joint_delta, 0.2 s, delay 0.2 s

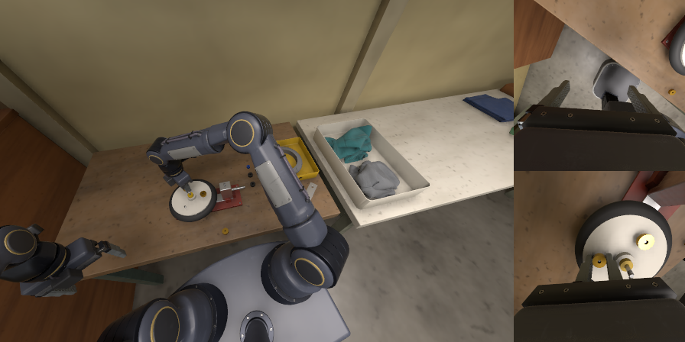R joints -23 65 23 68 -40 68 120, 499 108 885, 0 0 -100, -89 -47 0, 25. L joints 0 -15 -17 129 -27 62 16, 252 338 991, 0 0 -100, 36 -93 0, 110. Torso joints 503. Base. Camera 40 -27 1508, 55 -23 -80, -38 -92 0

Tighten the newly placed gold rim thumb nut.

R501499503498499505505510
